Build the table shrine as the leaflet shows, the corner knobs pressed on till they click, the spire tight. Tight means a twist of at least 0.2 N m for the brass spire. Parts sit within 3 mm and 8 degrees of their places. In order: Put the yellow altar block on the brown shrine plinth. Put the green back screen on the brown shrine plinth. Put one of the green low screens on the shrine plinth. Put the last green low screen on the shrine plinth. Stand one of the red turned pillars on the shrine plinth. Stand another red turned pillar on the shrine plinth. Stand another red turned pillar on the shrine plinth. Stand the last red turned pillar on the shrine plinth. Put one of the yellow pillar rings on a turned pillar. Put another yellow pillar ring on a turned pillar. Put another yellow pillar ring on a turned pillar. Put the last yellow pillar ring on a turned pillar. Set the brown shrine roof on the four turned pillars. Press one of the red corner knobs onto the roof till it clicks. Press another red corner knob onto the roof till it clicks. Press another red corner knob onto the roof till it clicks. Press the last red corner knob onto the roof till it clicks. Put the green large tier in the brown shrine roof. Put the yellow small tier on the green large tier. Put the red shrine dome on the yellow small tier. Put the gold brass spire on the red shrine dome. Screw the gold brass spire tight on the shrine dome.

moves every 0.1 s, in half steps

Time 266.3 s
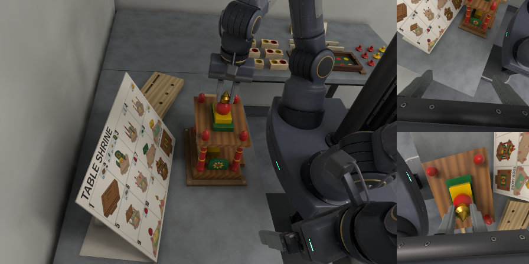C547 R533639411500600500402500518025e574557473 L552617308480585548593500538110e621555331

R502498502500612500500
R502498502500610500500
R502498502500612500500
R502498502500612500500
R502498502500614500500
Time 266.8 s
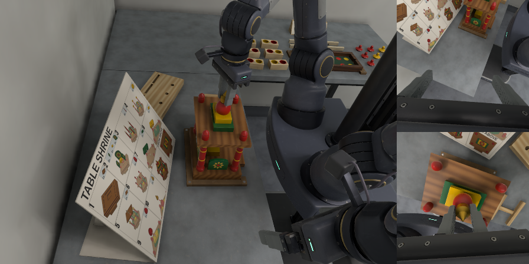C547 R533639411500600500464500593025e577555470 L552617308480585548593500538110e621555331

R502498502500614500500
R502498502500612500500
R502498502500612500500
R502498502500614500500
R503498504500610500500
